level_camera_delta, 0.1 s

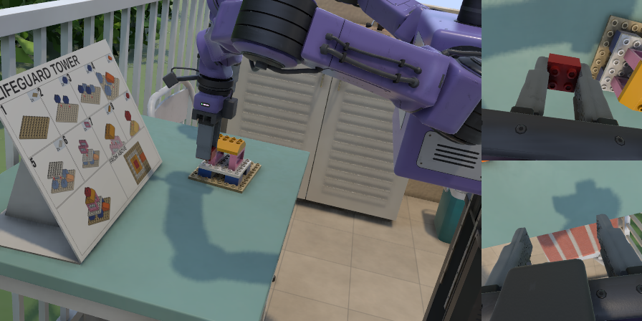R -11 358 1264, 0 100 0, -95 0 30, 74. L -11 407 959, 0 100 -1, 27 1 96, 30. Base. Camera 515, 6 40 91, 99 -14 0

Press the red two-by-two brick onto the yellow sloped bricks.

R500500500 L525483561501503500470 B500500500
